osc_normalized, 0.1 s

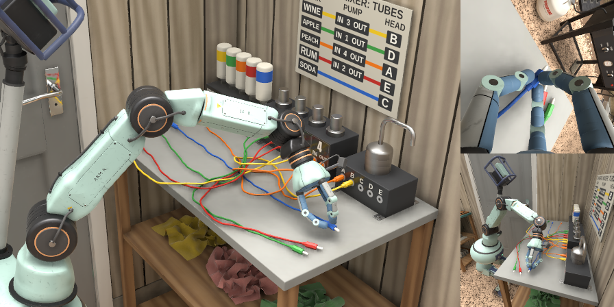R 544 -374 51, -1 -73 -69, -87 -34 36, 10, tips 0 -13 146, 8 5 144, -14 9 147. Base. Camera -453 -1343 975, 51 71 -48, 82 -58 1

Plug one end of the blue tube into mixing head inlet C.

[0.002, 0.000, 0.025, 0.009, -0.010, 0.056, 1.00, 0.000, 0.000, 0.000, 0.000, 0.000, 0.000, 0.000, 0.000, 0.000, 0.000, 0.000, 0.000]
